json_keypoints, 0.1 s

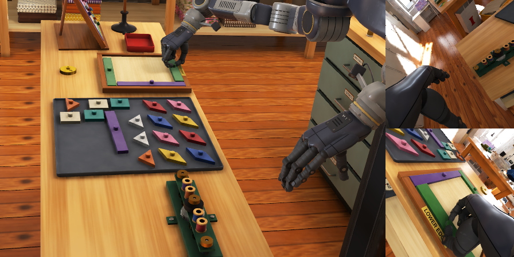R 378 -649 22, 6 2 -100, 89 44 6, 3, tips 18 34 106, 19 58 108, 6 45 66, -10 41 58, -22 41 53. L 335 346 252, 0 0 -100, -100 0 0, 96, tips 15 12 123, 21 -106 124, 4 -106 125, -13 -107 122, -28 -104 102. Base. Camera 812 1149 827, -25 -84 -49, -97 23 10
{"right": {"points": [370.6, -652.0, 141.4, 367.8, -654.4, 20.9, 388.0, -644.4, 22.4], "thumb": [17.7, 33.7, 106.1], "index": [18.8, 57.8, 108.3], "middle": [6.0, 44.6, 65.5], "ring": [-10.3, 41.4, 58.4], "little": [-21.7, 41.1, 53.0]}, "left": {"points": [335.8, 346.5, 371.6, 277.4, 346.3, 251.7, 393.4, 346.4, 251.4], "thumb": [15.0, 12.0, 123.1], "index": [21.1, -105.7, 124.2], "middle": [4.0, -106.2, 125.3], "ring": [-12.6, -106.9, 121.5], "little": [-28.2, -104.4, 102.2]}, "base": [0.0, 0.0, 0.000]}

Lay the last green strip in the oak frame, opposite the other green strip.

{"right": {"points": [367.7, -652.8, 139.5, 366.2, -654.7, 19.1, 384.2, -645.9, 20.4], "thumb": [17.3, 35.8, 104.6], "index": [19.3, 54.1, 106.6], "middle": [6.0, 44.7, 65.5], "ring": [-10.5, 41.6, 58.3], "little": [-21.2, 41.1, 52.9]}, "left": {"points": [335.3, 346.8, 371.6, 277.1, 346.5, 251.7, 393.1, 346.6, 251.5]}}
